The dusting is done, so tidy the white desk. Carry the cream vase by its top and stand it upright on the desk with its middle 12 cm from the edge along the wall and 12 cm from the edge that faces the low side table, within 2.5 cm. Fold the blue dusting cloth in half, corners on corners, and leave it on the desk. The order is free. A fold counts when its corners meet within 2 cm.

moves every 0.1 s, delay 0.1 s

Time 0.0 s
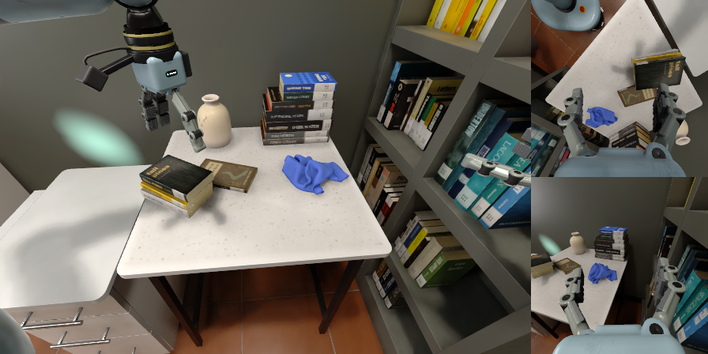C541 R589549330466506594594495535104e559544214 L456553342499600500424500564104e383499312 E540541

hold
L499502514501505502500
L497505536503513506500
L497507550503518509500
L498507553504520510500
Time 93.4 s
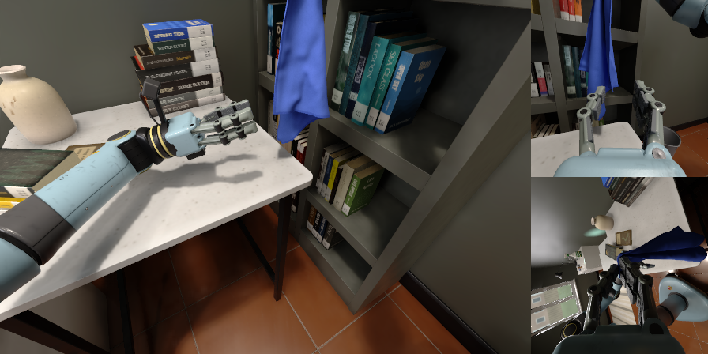C542 R515488361421559517561578511002e555501287 L490551349595474520520500402047e423553261 E515542

hold
hold
hold
hold
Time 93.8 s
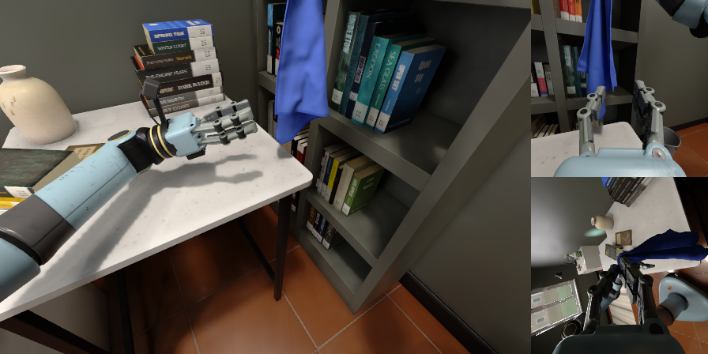C542 R515488361421559517561578511002e555501287 L490551349595474520520500402047e423553261 E515542

hold
hold
hold
hold
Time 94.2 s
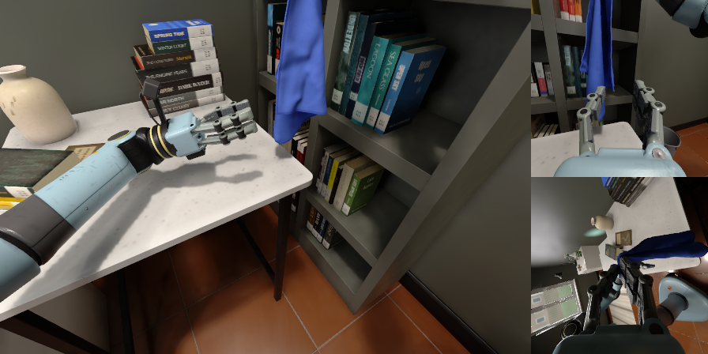C542 R515488361421559517561578511002e555501287 L490551349595474520520500402047e423553261 E515542

hold
hold
hold
hold
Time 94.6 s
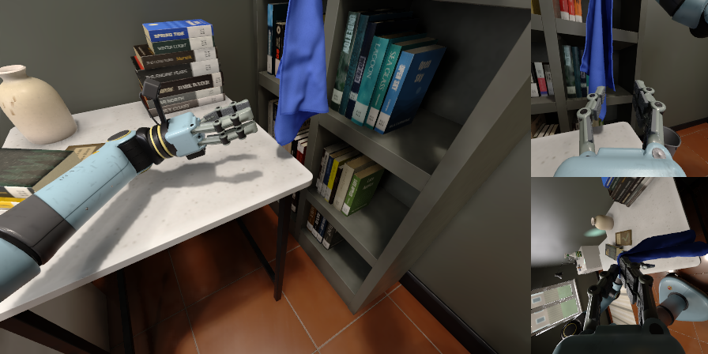C542 R515488361421559517561578511002e555501287 L490551349595474520520500402047e423553261 E515542

hold
hold
L508501502500501500495
L516502505500501500492
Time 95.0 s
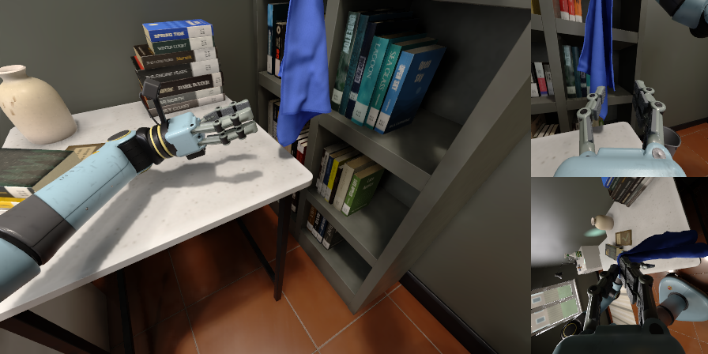C542 R515488361421559517561578511002e555501287 L490551349595474520520500402047e423553261 E515542

L520503507500501500500
L519502507
L517501505
L515499504
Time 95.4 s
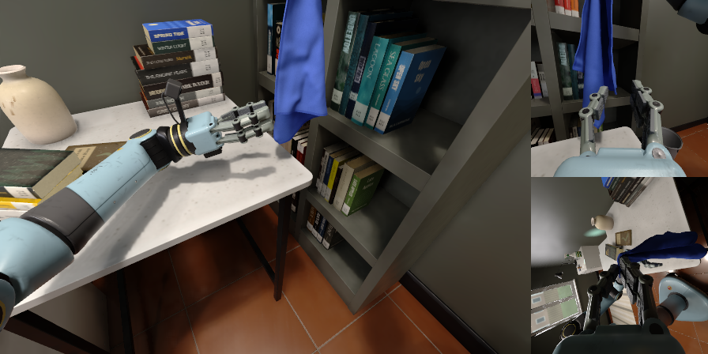C542 R515488361421559517561578511002e555501286 L498552353595474518519500402039e430553265 E515542

L514497503
L514496502500501500500
L513496502
L512496502
